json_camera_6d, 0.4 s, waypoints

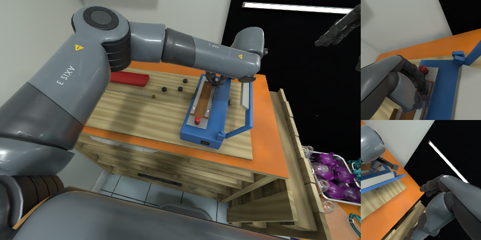R 389 -165 328, 0 61 80, -7 -79 60, 96, tips 17 -13 122, 29 106 123, 6 107 125, -18 107 121. L 152 -166 591, 0 61 79, 48 70 -53, 28, tips 16 -25 124, 26 -69 125, 6 -69 125, -13 -40 62. Base. Camera 482, 0 -60 -80
{"right": {"position": [0.389, -0.165, 0.328], "rotation": [-0.998, 0.053, -0.038, -0.065, -0.794, 0.605], "gripper": 0.096, "thumb": [0.017, -0.013, 0.122], "index": [0.029, 0.106, 0.123], "middle": [0.006, 0.107, 0.125], "ring": [-0.018, 0.107, 0.121]}, "left": {"position": [0.152, -0.166, 0.591], "rotation": [0.878, -0.381, 0.291, 0.479, 0.697, -0.534], "gripper": 0.028, "thumb": [0.016, -0.025, 0.124], "index": [0.026, -0.069, 0.125], "middle": [0.006, -0.069, 0.125], "ring": [-0.013, -0.040, 0.062]}, "base": [0.000, 0.000, 0.000]}

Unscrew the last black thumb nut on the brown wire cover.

{"right": {"position": [0.389, -0.165, 0.328], "rotation": [-0.998, 0.054, -0.037, -0.065, -0.794, 0.605], "gripper": 0.096, "thumb": [0.017, -0.013, 0.122], "index": [0.029, 0.106, 0.124], "middle": [0.006, 0.107, 0.125], "ring": [-0.018, 0.107, 0.121]}, "left": {"position": [0.152, -0.165, 0.590], "rotation": [0.927, 0.298, -0.227, -0.374, 0.739, -0.560], "gripper": 0.028, "thumb": [0.016, -0.025, 0.124], "index": [0.026, -0.069, 0.125], "middle": [0.006, -0.069, 0.125], "ring": [-0.013, -0.040, 0.066]}, "base": [0.000, 0.000, 0.000]}
